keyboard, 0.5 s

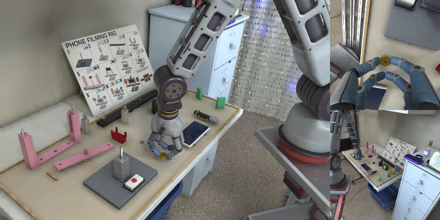R 45 562 668, 4 99 10, -95 0 33, 18, tips 19 -16 146, 18 18 146, -18 6 142, -18 -7 142. Base. Camera 1429, 4 52 85, 100 -7 0

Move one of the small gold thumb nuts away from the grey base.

> d19 f11 w28 x14
